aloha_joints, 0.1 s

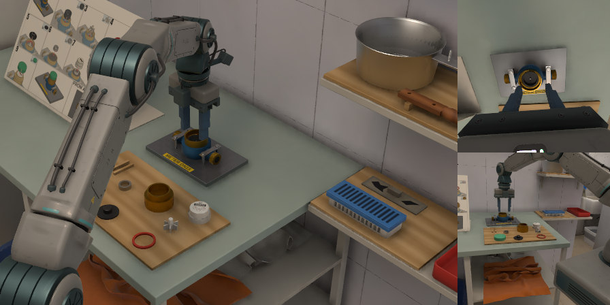R joints -12 54 2 58 -2 69 28, 713 145 885, 0 -1 -100, -26 -97 1, 47. Torso joints 456. Base. Camera -466 -603 1786, 72 40 -57, 50 -87 2
[-0.205, 0.939, 0.034, 1.004, -0.036, 1.200, 0.495, 0.43, 0.456, 0.000, 0.000, 0.000]

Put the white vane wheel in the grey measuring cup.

[-0.189, 0.789, 0.035, 1.271, -0.035, 1.084, 0.479, 0.43, 0.456, 0.000, 0.000, 0.000]
